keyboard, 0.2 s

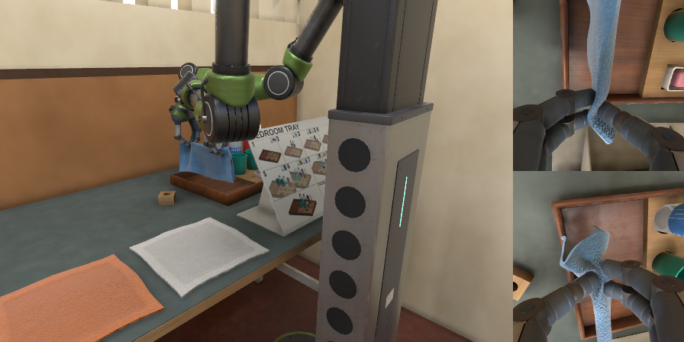R -243 280 1190, 13 98 14, 66 -19 73, 1, tips 0 -8 142, 12 11 145, -12 10 145. L -118 280 1077, 13 98 14, 66 -19 73, 0, tips 0 6 141, 12 -10 144, -12 -11 144. Base. Camera 448, 0 31 95, 100 0 0

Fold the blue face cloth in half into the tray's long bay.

R> d16 f2 w20 i2 l2 x1 L> d17 f1 w22 i2 l2
